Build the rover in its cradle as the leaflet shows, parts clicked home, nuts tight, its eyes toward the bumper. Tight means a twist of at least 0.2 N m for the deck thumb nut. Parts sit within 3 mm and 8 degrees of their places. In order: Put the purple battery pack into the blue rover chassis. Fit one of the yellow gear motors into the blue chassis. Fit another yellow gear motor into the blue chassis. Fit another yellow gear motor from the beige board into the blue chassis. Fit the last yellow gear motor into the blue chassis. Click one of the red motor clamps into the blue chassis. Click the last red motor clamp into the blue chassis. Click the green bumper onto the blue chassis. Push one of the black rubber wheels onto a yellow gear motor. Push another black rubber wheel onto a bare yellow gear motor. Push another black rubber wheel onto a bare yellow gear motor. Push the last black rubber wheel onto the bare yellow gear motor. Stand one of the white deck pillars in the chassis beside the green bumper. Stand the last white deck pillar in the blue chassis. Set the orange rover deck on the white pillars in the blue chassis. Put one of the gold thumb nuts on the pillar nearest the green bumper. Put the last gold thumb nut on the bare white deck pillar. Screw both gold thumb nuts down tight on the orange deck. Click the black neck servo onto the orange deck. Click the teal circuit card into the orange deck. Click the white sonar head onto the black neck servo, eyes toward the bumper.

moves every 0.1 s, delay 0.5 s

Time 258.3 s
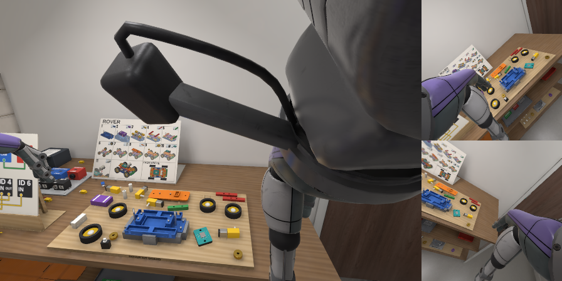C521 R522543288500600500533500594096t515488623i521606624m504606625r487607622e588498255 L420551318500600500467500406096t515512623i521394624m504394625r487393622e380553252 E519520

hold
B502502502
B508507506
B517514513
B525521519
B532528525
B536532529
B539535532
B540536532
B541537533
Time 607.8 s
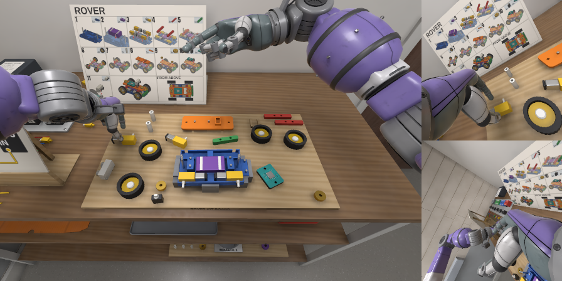C550 R501540337436497423426531560052t515501624i515592625m507544575r490541566e580552293 L442600339500600500514500401017t515476624i515430626m506457574r490460566e391526268 E500550

hold
R499500500500500500500
hold
R500500500 L499502500500503500500
L499505500500506500500
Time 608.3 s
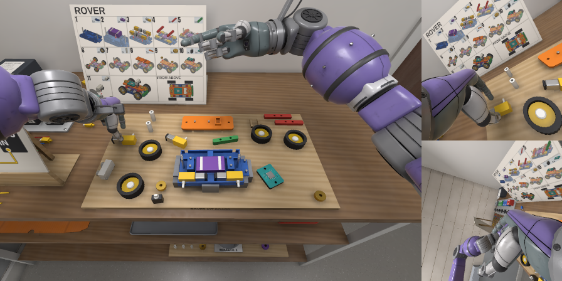C551 R500540340433480428427535558052t515501624i515592625m507544575r490541566e579556292 L442600339500600500514500401017t515476624i515430626m506457574r490460566e391526268 E500550

L499508500499508500500
L500510500500509500500t500498500i500504500
L500513500500507499500t500495500i500506500
L499515500i500506500
L499510500500501500500t500496500i500506500
Lt500496500i500506500
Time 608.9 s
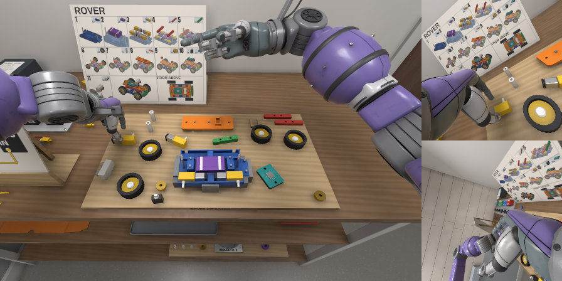C550 R500540340433480428427535558052t515501624i515592625m507544575r490541566e579556292 L442601339500600500508500400017t515476624i515430626m506457574r490460566e391527267 E500550

L501500500i501507500
Lt500499500i500503499
Lt501491497i502511496m500500499r500500499
Lt503480493i504520491m500500497r500500497
R497500500 L500499500t503472489i505527488e501497501
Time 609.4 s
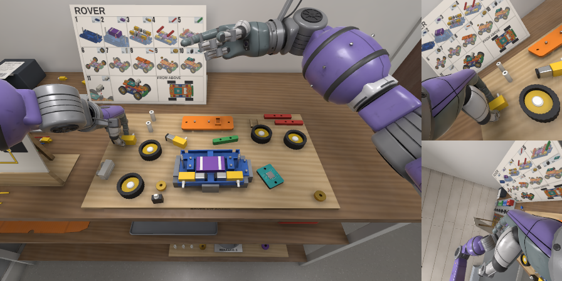C551 R500540340433480428427535558052t515501624i515592625m507544575r490541566e579556292 L441607339500600500500500400009t515471624i515437626m506457574r490460566e391529267 E500550

R485502502 L501490500500503501500m500500497r500500497e500490500
R473504504e483498507 L503481499500507503500t503473489m500500497r500500497e499488498
R469506501 L506479498500512506500i504526488m500500497
R475504497 L507481498500515507500m500500497r500500497
R486507497 L509486497500517508500
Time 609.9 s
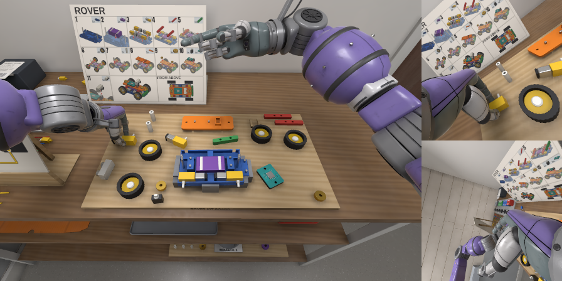C551 R500540340433480428427535558052t515501624i515592625m507544575r490541566e579555292 L441607339500600500500500400006t515469624i517441625m506456572r490460564e391529267 E500550

L509485497500518508500t504474490m500500497r500499497
L509486497500517508500
L509486497500517508500
L508486497501517509500m500500497r500499498e500497500
L508485496501518509500e500496499
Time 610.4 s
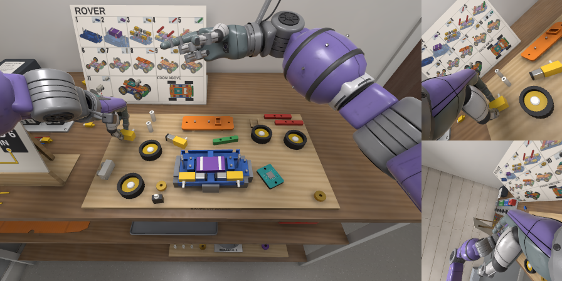C550 R488543340433480428427535558052t515501624i515592625m507544575r490541566e572556294 L444599339491600501482499402005t514468624i516441625m506456568r490460560e391523267 E500550

L507486496502517508500e501492499
L507486496503517508500e500492498
L507484497505517508500e500492497
L506485497506517508500
L506485496506517509500t505474490m500499499r500499500
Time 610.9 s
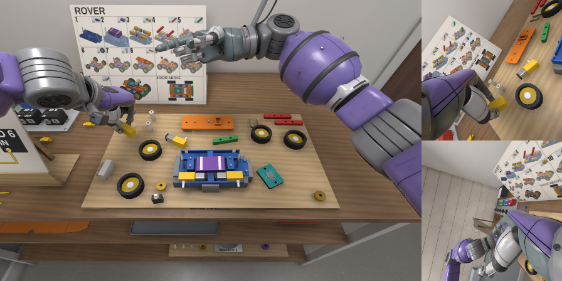C551 R487543340433480428427535558052t515501624i515592625m507544575r490541566e572556294 L447592337478597506455496411005t515468624i516441625m506456565r490459557e391520267 E500550

L505484496506516508500
L506486496506516508500e496502495
L505486497506516508500e495502494
L505486497506517508500e496500494
L505486497506517508500e497497494
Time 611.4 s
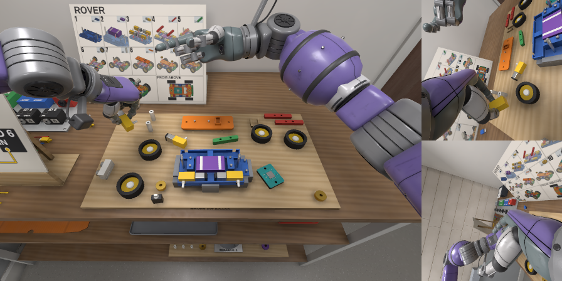C551 R487542340433480428427535558052t515501624i515592625m507544575r490541566e572556294 L451583336467592523429492430005t515468624i516441625m506456563r490458556e391515265 E500550

L505486496506516508500e497497494
L504486496506516508500e496499493
L505485496507516508500e495503493
L505486497506516508500
L504486497506516508500
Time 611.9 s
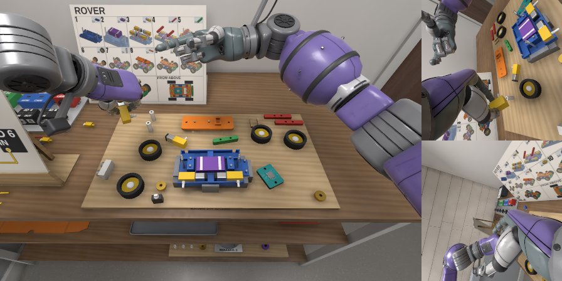C551 R487543340433480428427535558052t515501624i515592625m507544575r490541566e572556294 L453576335464583542414488451006t516468624i516441625m506455562r490457556e390516262 E500550

L504487497506515507500
L502491498504510505500
hold
hold
hold
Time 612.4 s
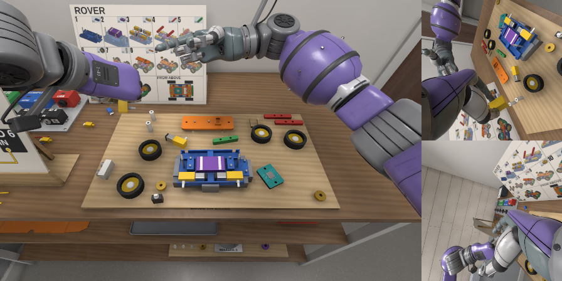C550 R487542340433480428427535558052t515501624i515592625m507544575r490541566e572556294 L456567334469571563405477479006t516468624i516441625m506455562r490457556e387515259 E500550

L502494499503507503500
L504488497505514506500e497502495
L504485497506517508500e497503495
L503486497506516508500
L503486497507516508500
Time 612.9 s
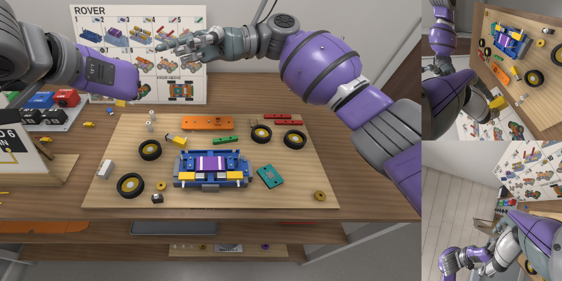C551 R487543340433480428427535558052t515501624i515592625m507544575r490541566e572556294 L457564333473566570405472489006t516468624i516441625m506455562r490457556e387515258 E500550

L504486497507516508500
L504486497506516508500
L504486498506516508500
L503486498506517508500e499502498
L503485498506517508500
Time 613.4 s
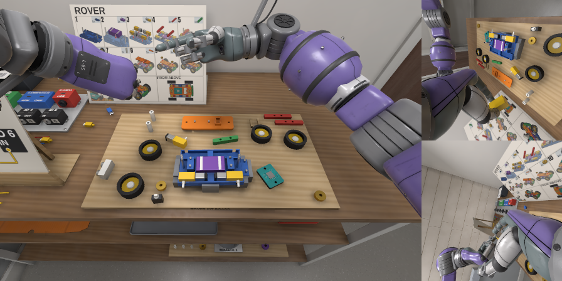C551 R487542340433480428427535558052t515501624i515592625m507544575r490541566e572556294 L459557332484557581408461509006t516468624i516441625m506455562r490457556e385515255 E500550

L503486498506516508500
L503485498507517509500
L503485499507517508500
L503485499506516508500
L503485499507516508500
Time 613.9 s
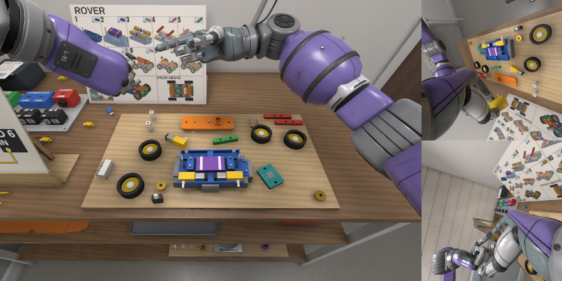C551 R487543340433480428427535558052t515501624i515592625m507544575r490541566e572556294 L462550331502546589421447530006t516468624i516441625m506455562r490457556e385515253 E500550

L504486498507517508500
L504487499507517508500
L504489499507516508500
L505493498507516507500
L507497497508516506500
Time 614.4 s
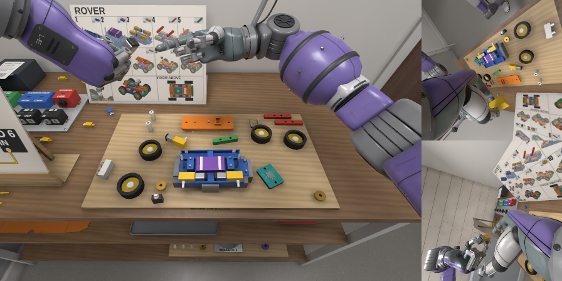C551 R487543340433480428427535558052t515501624i515592625m507544575r490541566e572556294 L464542330523537590441432543006t516468624i516441625m506455562r490457556e385514253 E500550

L509502497510516506500e500500500
L510506497510516505500
L510508497510516504500
L510509499509514503500
L513509505507510503500
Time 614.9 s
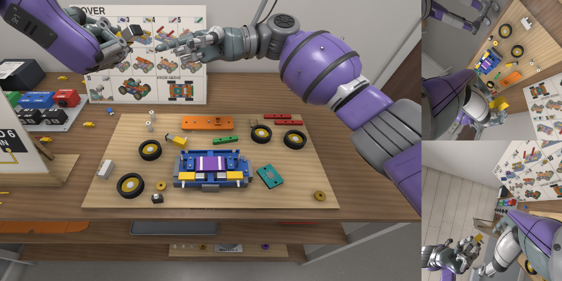C551 R487543340433480428427535558052t515501624i515592625m507544575r490541566e572556294 L467536329545530584465419548006t516468624i516441625m506455562r490457556e385514254 E500550

L515507510504506502500
R500500500 L510504509
L504501504
hold
Lt504473489
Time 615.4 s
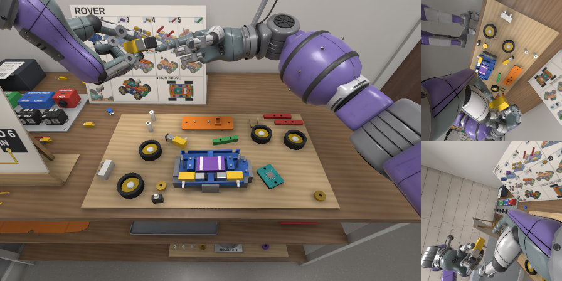C550 R487543340433480428427535558052t515501624i515592625m507544575r490541566e572556294 L473539328564521574484410539006t516468624i516441625m506455562r490457556e386516256 E500550

R501499499
R504496497505498498500
R507493495511497495500
R509494494515496493500
R508500494516495493500
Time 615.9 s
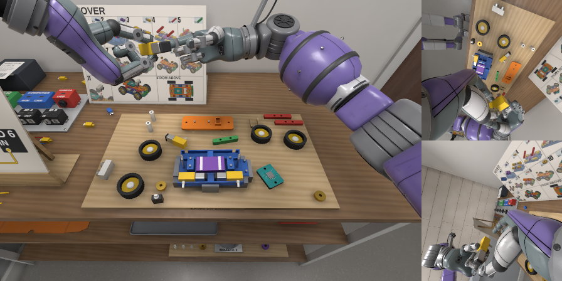C550 R487543340433480428427535558052t515501624i515592625m507544575r490541566e572556294 L477540331567520572486409538006t516468624i516441625m506455562r490457556e388515259 E500550

R507506495517495492500
R505511495517495492500 L500500501499499500500
R504514495518495492500 L500495506496496499500
R503515496518495492500e504491501 L499491511492492497500
R504515497517495492500e505491501 L499491515489488496500
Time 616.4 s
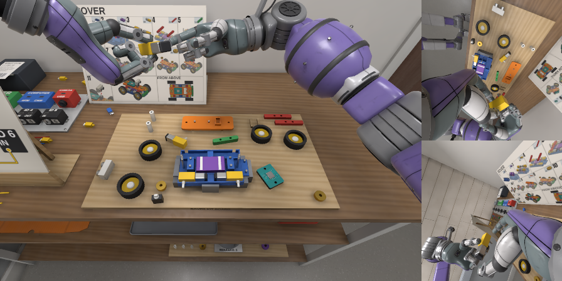C550 R490541338436497423427531560052t515501624i515592625m507544575r490541566e574552295 L477540331567520572486409538006t516468624i516441625m506455562r490457556e388515259 E500550

R504516496517495492500 L499496515488486497500e510488511
R504516495517494492500 L499503513487485497500e510488510
R503516495517495492500 L500509511487486496500
R503516495517495492500 L500516509487486496500
R503516495517495493500 L500520508487486496500
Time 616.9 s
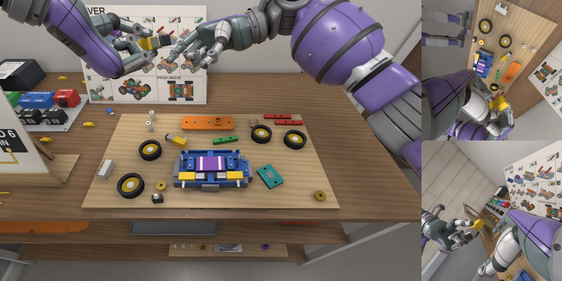C550 R493549335445530422425522562052t515501624i515592625m507544575r490541566e576547296 L476538334561524575481412544006t516468624i516441625m506455562r490457556e390513262 E500550

R503516495517495493500 L500521508488486496500
R503516495517495492500 L500521508488486496500
R504516495518495492500 L500522508487486497500
R503516494517495492500 L500521507487486497500
R503517494517495492500 L501521507487486496500e509499510
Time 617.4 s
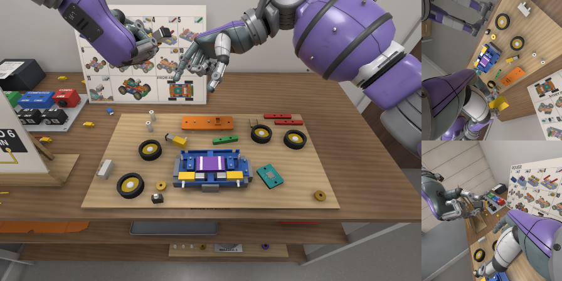C550 R495557333456557430422515561052t515501624i515592625m507544575r490541566e579546295 L475542340545538581464424555006t516468624i516441625m506455562r490457556e394510266 E500550

R503517494517495493500 L500521508487486496500
R504517494517495493500e512497495 L500521509487486496500
R504517493517495492500 L500521509487486497500
R504516493517495492500 L500521508488486497500
R504517492517495493500 L500521508488486496500
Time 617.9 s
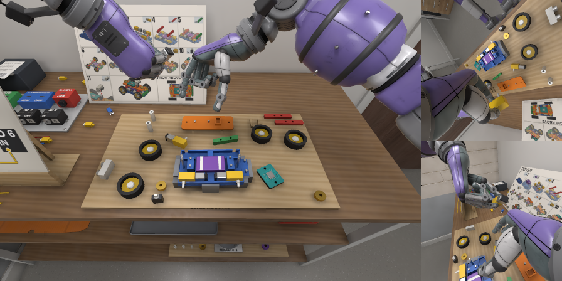C551 R498568331473583451418507556052t515501624i515592625m507544575r490541566e584545293 L475555344526556579443443559006t516468624i516441625m506455562r490457556e398511273 E500550

R505518492517495492500 L499522509487486496500
R505517493516495493500 L500521509487486496500
R504518494512496494500 L500521509488486496500e512505512
R502518496508498496500 L500521509488486496500
R501512498504499498500 L499521510488486496500
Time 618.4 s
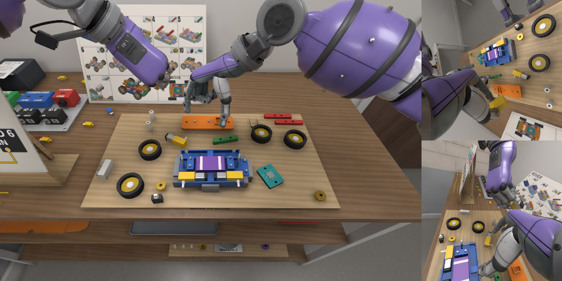C551 R500577328489597478413502550052t515501624i515592625m507544575r490541566e590545290 L474566348511572568425461553006t516468624i516441625m506455562r490457556e403513279 E500550

L499523509487486497500
L499521510487486497500
L499521510487486496500
L499521510488486496500
L499522511488486496500
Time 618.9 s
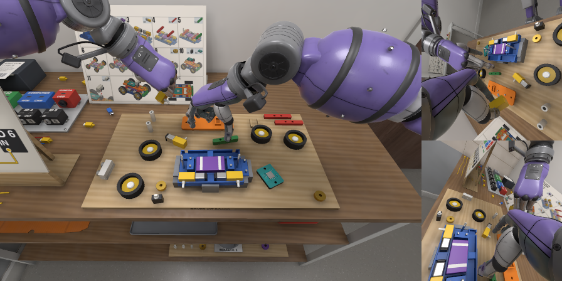C550 R502586327500600499410500544052t515501624i515592625m507544575r490541566e592547288 L474577352502585553412476541006t516468624i516441625m506455562r490457556e408516283 E500550

L498521512488486496500e517514512
L498521513487486497500e520514511
L498520513488486497500e521517512
L499520512489487497500e521519510
L498522509491490497500e520520509
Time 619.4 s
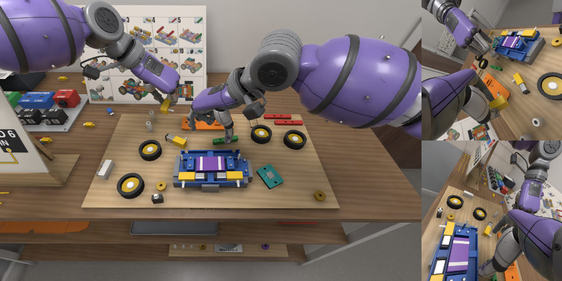C551 R503587326500600500410500544052t515501624i515592625m507544575r490541566e593547288 L473590357497596529402491519006t516468624i516441625m506455562r490457556e416526290 E500550

L499521506494493498500e515519505
L499513503
L500505501
hold
L500500500
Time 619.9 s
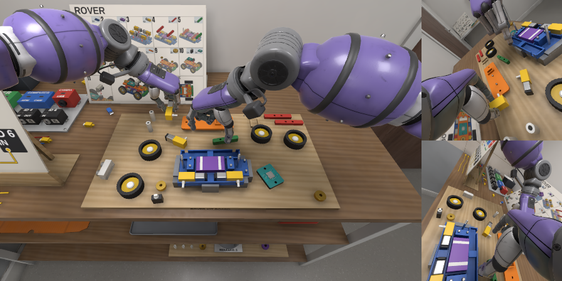C550 R503587326500600500410500544052t515501624i515592625m507544575r490541566e593547288 L472601362499600506400499496006t516468624i516441625m506455562r490457556e427535295 E500550

L500498500500499500500
L501489498500496500500
L504479496500493500500
L507475493500487500500
L509479490500483500500
